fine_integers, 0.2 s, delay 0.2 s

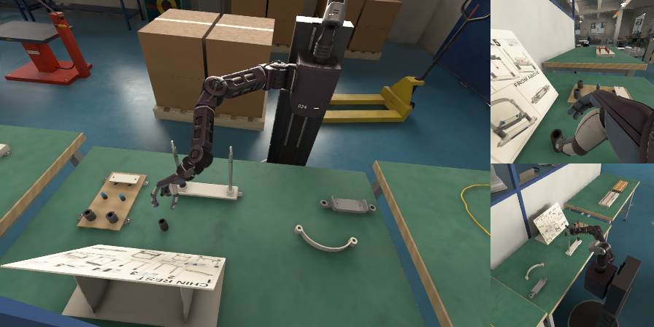R 655 -472 99, 68 0 -73, 0 -100 1, 42, tips 13 12 105, 20 67 105, 5 67 106, -8 34 55, -18 32 50. Base. Camera 1008 -180 741, -68 -7 -73, -16 99 6
65453,-47208,9940,29197,53,11448,4243,1302,1174,10483,1973,6673,10539,494,6681,10552,-820,3369,5524,-1775,3243,5027,0,0,0

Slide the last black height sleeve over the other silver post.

64700,-47561,7110,29365,95,11228,4228,1294,1185,10483,1907,6669,10533,476,6739,10498,-828,3385,5442,-1757,3243,5039,-6,23,-1
